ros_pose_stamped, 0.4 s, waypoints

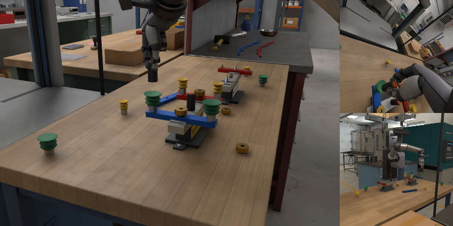R 489 -129 1065, 0 0 -100, 56 -83 0, 12, tips 12 26 104, 20 51 106, 5 50 105, -8 36 47. Base. Camera 288 456 1204, 25 -90 -37, -96 -27 2
pose: {position: {x: 0.4887, y: -0.1291, z: 1.0654}, orientation: {x: -0.956, y: -0.293, z: -0.001, w: 0.002}}
gripper: {position: 0.0118}
thumb: {thumb_x: 0.0123, thumb_y: 0.0260, thumb_z: 0.1040}
index: {index_x: 0.0195, index_y: 0.0507, index_z: 0.1055}
middle: {middle_x: 0.0049, middle_y: 0.0501, middle_z: 0.1054}
ring: {ring_x: -0.0082, ring_y: 0.0358, ring_z: 0.0467}
base: {forward: 0.0000, left: 0.0000, turn_left: 0.000}

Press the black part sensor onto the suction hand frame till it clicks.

pose: {position: {x: 0.4393, y: -0.2852, z: 1.0552}, orientation: {x: -0.972, y: -0.236, z: -0.002, w: 0.000}}
gripper: {position: 0.0000}
thumb: {thumb_x: 0.0147, thumb_y: 0.0499, thumb_z: 0.0948}
index: {index_x: 0.0173, index_y: 0.0370, index_z: 0.1003}
middle: {middle_x: 0.0044, middle_y: 0.0376, middle_z: 0.0993}
ring: {ring_x: -0.0082, ring_y: 0.0359, ring_z: 0.0466}
